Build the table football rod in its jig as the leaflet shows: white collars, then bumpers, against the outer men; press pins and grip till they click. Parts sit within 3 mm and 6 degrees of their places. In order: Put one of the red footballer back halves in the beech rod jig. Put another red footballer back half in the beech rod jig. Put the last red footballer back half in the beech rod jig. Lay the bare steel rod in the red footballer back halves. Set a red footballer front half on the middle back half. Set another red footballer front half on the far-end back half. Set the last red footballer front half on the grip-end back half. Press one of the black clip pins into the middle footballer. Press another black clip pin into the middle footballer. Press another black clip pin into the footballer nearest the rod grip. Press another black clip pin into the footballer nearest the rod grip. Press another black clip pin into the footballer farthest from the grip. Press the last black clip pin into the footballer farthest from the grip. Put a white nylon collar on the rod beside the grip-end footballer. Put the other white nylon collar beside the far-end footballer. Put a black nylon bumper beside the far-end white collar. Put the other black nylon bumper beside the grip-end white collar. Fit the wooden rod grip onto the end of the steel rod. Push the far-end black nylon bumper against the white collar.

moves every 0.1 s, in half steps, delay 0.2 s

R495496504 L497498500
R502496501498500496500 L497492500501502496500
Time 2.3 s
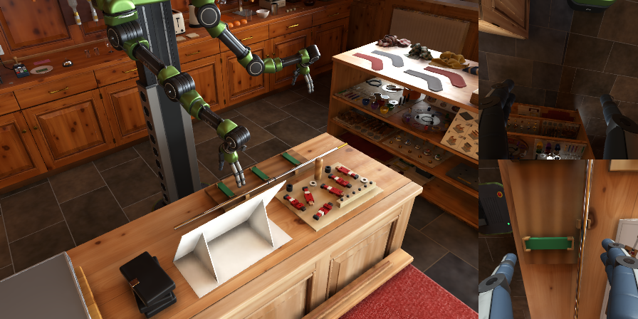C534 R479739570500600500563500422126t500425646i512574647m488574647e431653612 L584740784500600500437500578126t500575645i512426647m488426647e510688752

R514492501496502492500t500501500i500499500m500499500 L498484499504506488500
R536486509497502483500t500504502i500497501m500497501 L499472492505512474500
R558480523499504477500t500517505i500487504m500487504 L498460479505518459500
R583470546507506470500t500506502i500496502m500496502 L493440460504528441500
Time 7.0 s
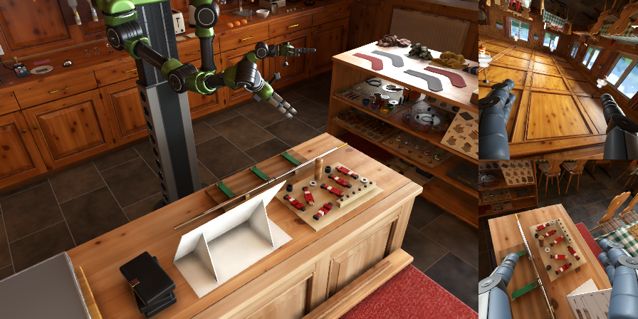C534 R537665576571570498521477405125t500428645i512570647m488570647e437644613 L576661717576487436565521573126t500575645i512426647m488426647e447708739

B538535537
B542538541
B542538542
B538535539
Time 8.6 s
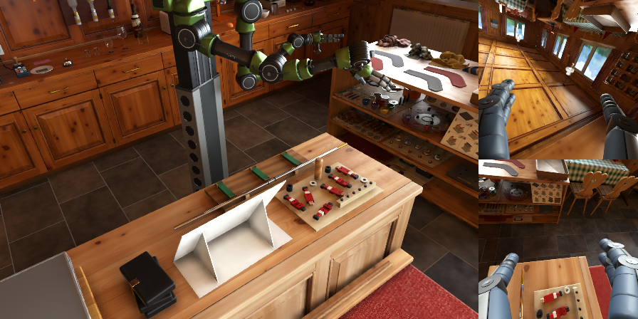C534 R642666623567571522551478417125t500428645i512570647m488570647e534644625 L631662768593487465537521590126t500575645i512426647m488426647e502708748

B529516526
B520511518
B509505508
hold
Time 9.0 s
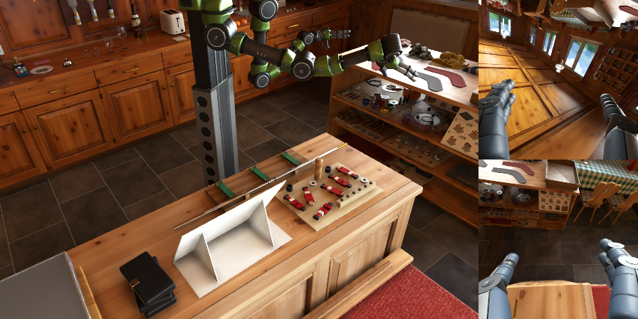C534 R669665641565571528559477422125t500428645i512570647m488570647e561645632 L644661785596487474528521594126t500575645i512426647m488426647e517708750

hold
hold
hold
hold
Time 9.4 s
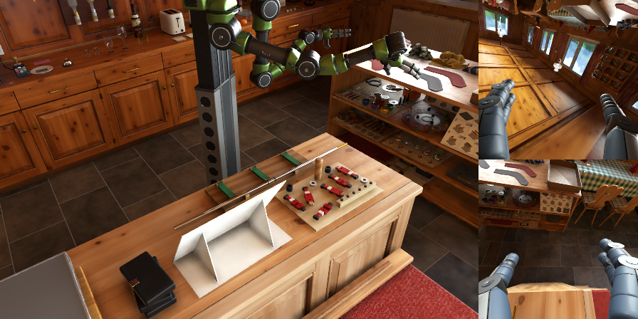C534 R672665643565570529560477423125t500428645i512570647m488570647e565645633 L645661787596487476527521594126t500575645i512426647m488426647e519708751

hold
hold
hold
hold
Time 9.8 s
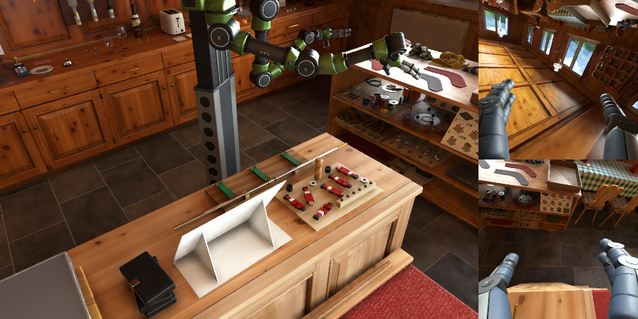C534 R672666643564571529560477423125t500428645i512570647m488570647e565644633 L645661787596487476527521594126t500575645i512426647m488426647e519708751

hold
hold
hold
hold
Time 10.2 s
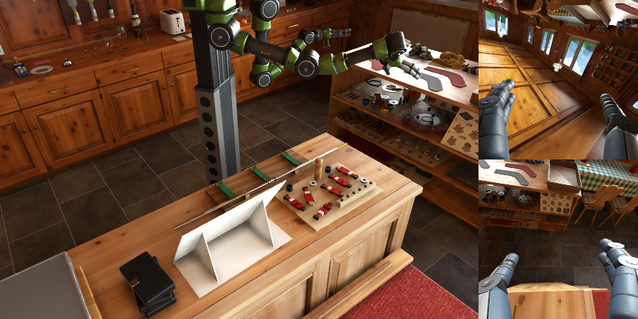C534 R672665643565570529560477423125t500428645i512570647m488570647e565644633 L645661787596487476527521594126t500575645i512426647m488426647e519708751

R496506499e501504498 L497506500e502508501
R496520499e501518498 L496520499e502524501
R494540501e501536498 L496540499e500540500
R496556499e500548500 L496556499e498550499
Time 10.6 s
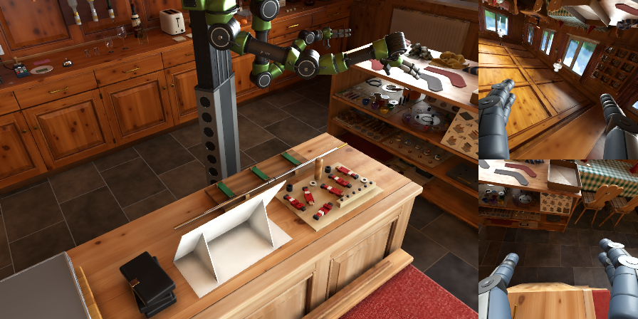C534 R672665643565570529560477423125t500428645i512570647m488570647e565644633 L645661787596487476527521594126t500575645i512426647m488426647e519708751

R496564499e500554500 L497562500e496554499
R496562499e500554500 L497560500e498554499
R496548499e501548498 L497548500e503554502
R496528499e504534498 L496530499e508544503
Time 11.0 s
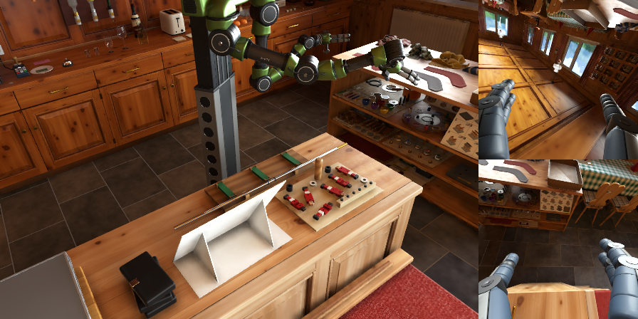C534 R672673643565571529560477423125t500428645i512570647m488570647e565652633 L645669787596487476527521594126t500575645i512426647m488426647e518715751

hold
hold
hold
hold
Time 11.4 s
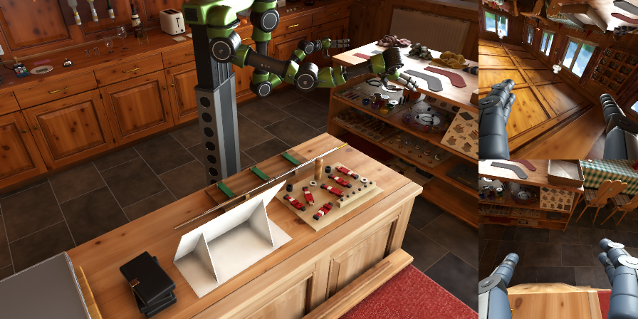C534 R672680643565570529560477423125t500428645i512570647m488570647e565659633 L645676787596487476527521594126t500575645i512426647m488426647e519722751

R490512480499506502500 Lt500497500i500503500m500503500
R484526458500512503500 Lt500488500i500512500m500512500
R470544426499522504500 Lt500488500i500512500m500512500
R457556403498528503500 Lt500489500i500511500m500511500
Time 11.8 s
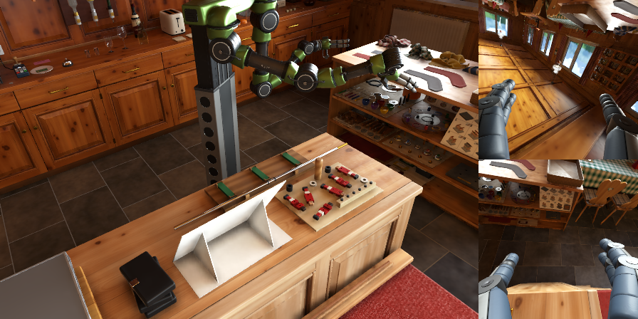C534 R671681642565571528559477422125t500428645i512570647m488570647e565660633 L645676787596487476527521594126t500573646i512428647m488428647e519722751

R444566384498534506500 Lt500489500i500511500m500511500
R434572374498538509500 Lt500489500i500511500m500511500
R426574371500540513500 Lt500489500i500511500m500511500
R421576372502542514500 L497498500t500489500i500511500m500511500
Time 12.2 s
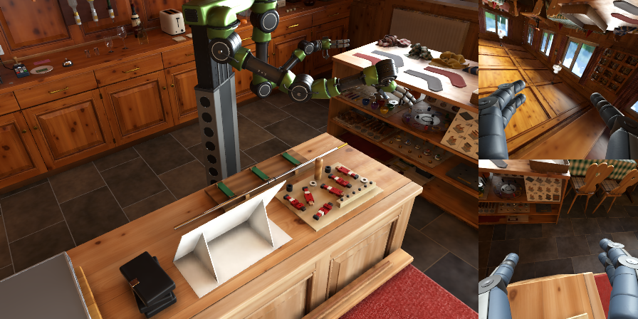C534 R665690626566573517547478414125t500428645i512570647m488570647e559670629 L645676787596487476527521594097t500557646i512444647m488444647e519722751

R415576373504542515500 Lt500489500i500511500m500511500
R411576375504544518500 Lt500489500i500511500m500511500
R407576377504544518500 Lt500489500i500512500m500512500
R404574381506544519500 Lt500488500i500512500m500512500
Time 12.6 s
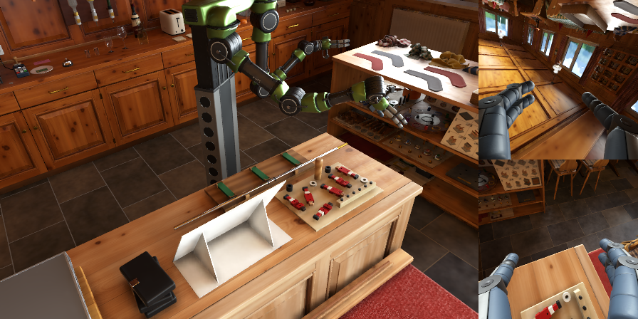C534 R653703605563578503527482405125t500428645i512570647m488570647e549681622 L645676787596487476527521594070t500544646i512457647m488457647e519722751

R400572383507544520500 Lt500488500i500512500m500512500
R397572387509544522500 Lt500495499i500504499m500504499
R393572389511544523500 Lt500482494i500514496m500514496
R388572392511546523500 Lt500496499i500503499m500503499
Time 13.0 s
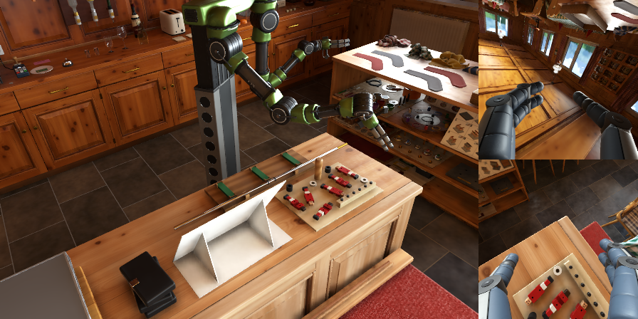C534 R638715585553584492505487401125t500428645i512570647m488570647e540689617 L645676787596487476527521594042t500530646i512471647m488471647e519722751

R386570396512546524500 Lt500483495i500513497m500513497
R382570398512546524500 Lt500504503i500499502m500499502
R379568401515548524500 Lt500493498i500506499m500506499
R376568406517548525500 Lt500508503i500495502m500495502
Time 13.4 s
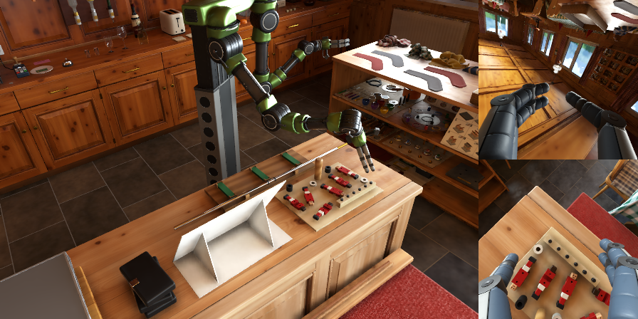C534 R620727567539591486481493402125t500428645i512570647m488570647e531694612 L645676787596487476527521594020t500517642i512480644m488480644e519722751

R373568409518548526500 Lt500506502
R373568413520548527500
R375566420521546528500
R379562428523544527500
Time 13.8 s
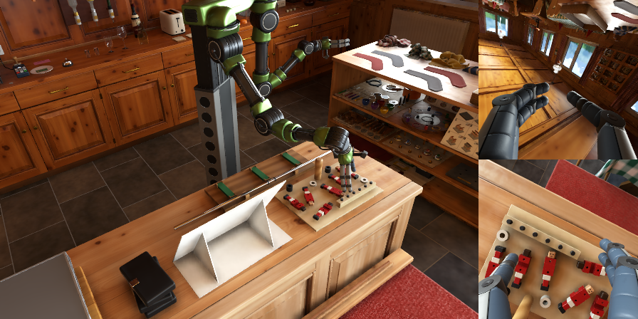C534 R600738552522597487456498410125t500428645i512570647m488570647e523697607 L645676787596487476527521594029t500523645i512477646m488477646e519722751

R394554441521540523500
R409546455517532520500
R437536471512522514500
R459528485507514510500
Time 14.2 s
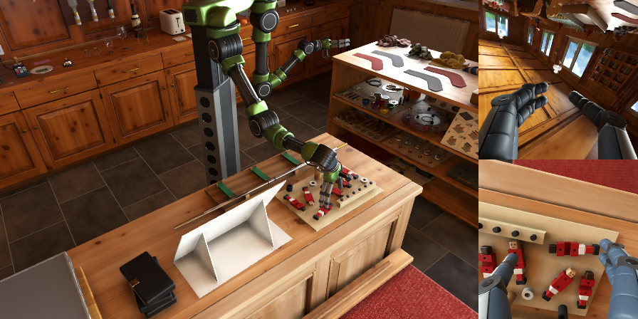C534 R581749540506600496436501423125t500428645i512570647m488570647e517695601 L645676786596487476527521594031t500525646i512476647m488476647e519722751

R478520493
R487512498
R494506498500502500500
R497502500
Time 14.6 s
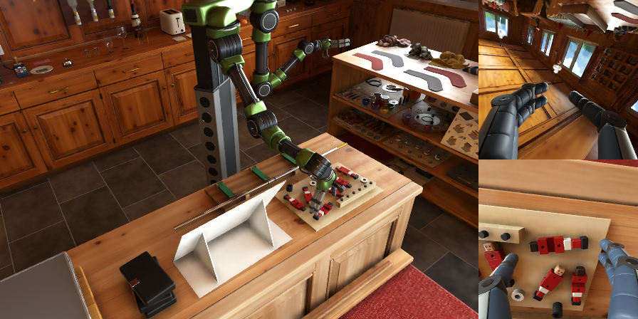C534 R574754537500600500430500428125t500428645i512570647m488570647e515694598 L645676786596487476527521594031t500525646i512476647m488476647e519722751

hold
hold
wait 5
R501498506 L499500504
hold
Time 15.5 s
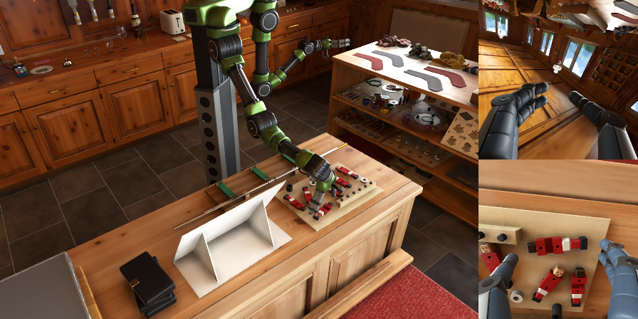C534 R574754537500600500430500429125t500428645i512570647m488570647e515694597 L645676786596487476527521594031t500525646i512476647m488476647e519722751

hold
L499500504
R499498502
hold
hold
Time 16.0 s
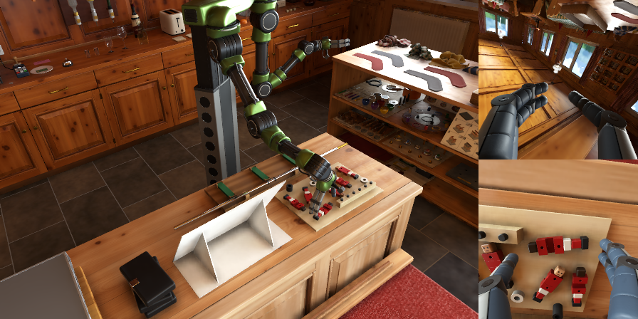C534 R574754537500600500430500429125t500428645i512570647m488570647e515694598 L645676787596487476527521594031t500525646i512476647m488476647e519722751

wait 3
R502510501
R503522502500498500500
R503530502
R500530503
R499526502
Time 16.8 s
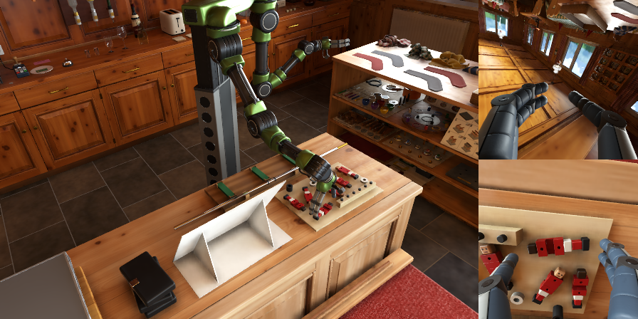C534 R574756537500600500430500429125t500428645i512570647m488570647e515693597 L645676787596487476527521594031t500525646i512476647m488476647e519722751

R498522503
R499514502
R499508502t500504500i500496500m500496500
R499504502t500505500i500495500m500495500
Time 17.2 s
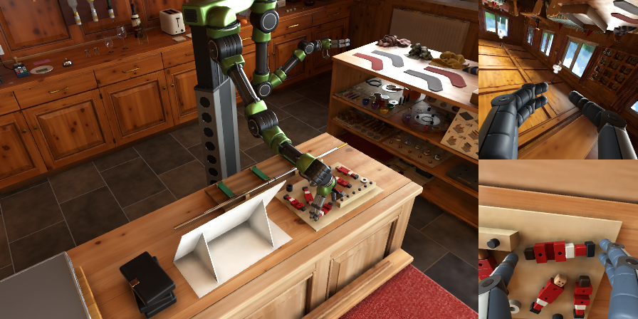C534 R575761537500600500430500428125t500428645i512570647m488570647e516693597 L645676787596487476527521594031t500525646i512476647m488476647e519722751

Rt500505500
Rt500505500i500496500m500496500
Rt500502500i500499500m500499500
Rt500506502i500495501m500495501
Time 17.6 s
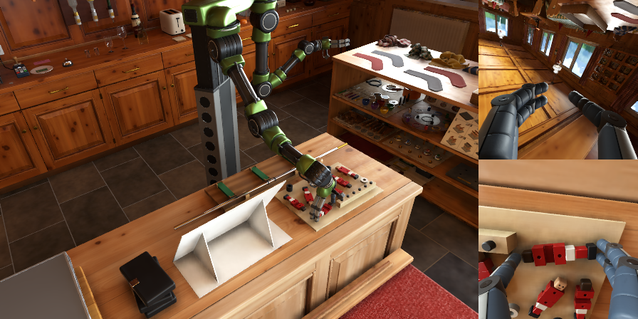C534 R575762537500600500430500428116t500433646i512566647m488566647e516692596 L645676787596487476527521594031t500525646i512476647m488476647e519722751

Rt500511503i500492502m500492502
Rt500512502i500491502m500491502
Rt500512502i500490502m500490502
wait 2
R494486501499502502500
R489476502496504499500
R470468507488512496500
R449466515477520491500
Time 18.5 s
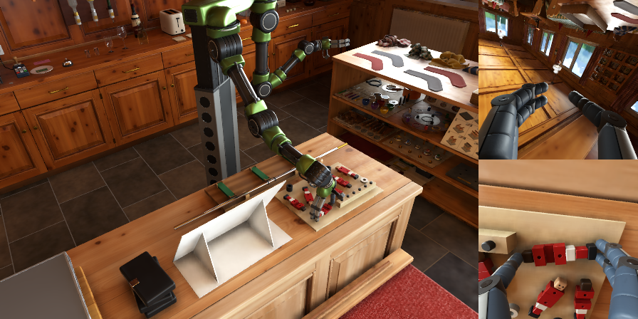C534 R574762537500600500430500428111t500436646i512564647m488564647e516692597 L645676787596487476527521594031t500525646i512476647m488476647e519722751

R420462531473532490500
R391454546471544489500
R367450558476554492500
R355452565482560494500
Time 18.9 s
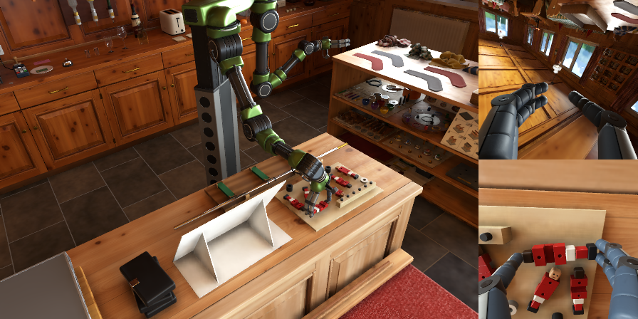C534 R568757538503599490424496435111t500436646i512564647m488564647e508704606 L645676787596487476527521594031t500525646i512476647m488476647e519722751

R351458564491564496500
R348464564498566496500
R348470564504570495500
R348476564506574495500
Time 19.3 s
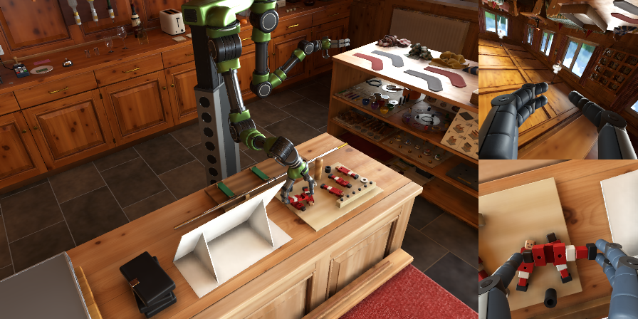C534 R546750547502598478407494463111t500436646i512564647m488564647e492718627 L645676787596487476527521594031t500525646i512476647m488476647e519722751

R346480563509576494500
R346484563512580494500
R346490563513584492500
R346494563514588491500
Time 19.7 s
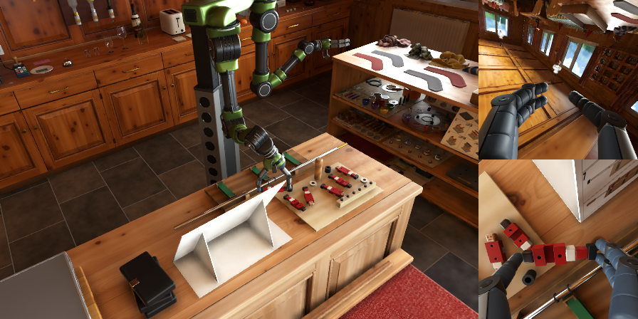C534 R522745557497598481400498501111t500436646i512564647m488564647e482722645 L645676787596487476527521594031t500525646i512476647m488476647e520722751

R352500562514588491500
R361506556516584492500
R379510550514576491500
R397512541513566492500
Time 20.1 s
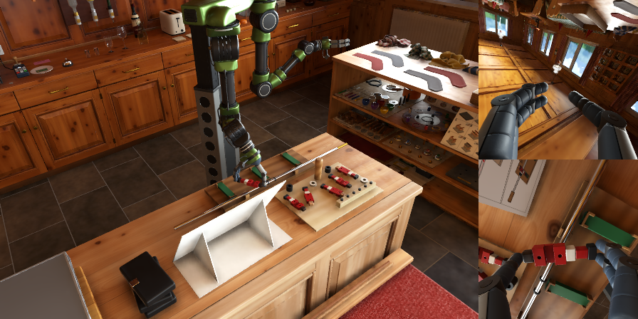C534 R497744567496599490411501546111t500436646i512564647m488564647e478722660 L645676787596487476527521594031t500525646i512476647m488476647e520722751

R423514530509550494500
R449514522505534496500
R469512512504520498500
R481510509503512500500
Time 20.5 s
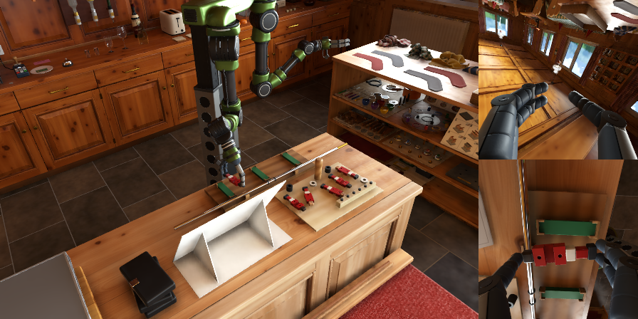C534 R480746575499600499435500576111t500436646i512564647m488564647e480722668 L645676787596487476527521594031t500525646i512476647m488476647e520722751

hold
R493504502
hold
hold
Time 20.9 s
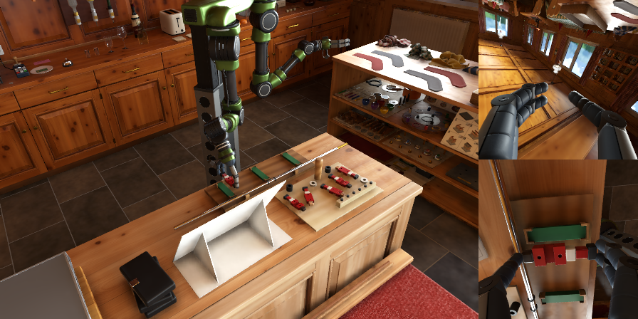C534 R476747576500600500443500582111t500436646i512564647m488564647e481721670 L645676787596487476527521594031t500525646i512476647m488476647e520722751

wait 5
R498500499
hold
hold
hold
R500500500
hold
hold
hold
R489506492500500497500
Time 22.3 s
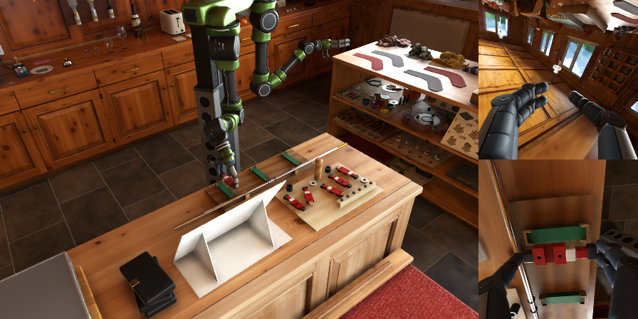C534 R476748576500600500443499582111t500436646i512564647m488564647e481721670 L645676787596487476527521594031t500525646i512476647m488476647e520722751

R479514482
R475522479501500496500
R477528483
R486528489
R492526494
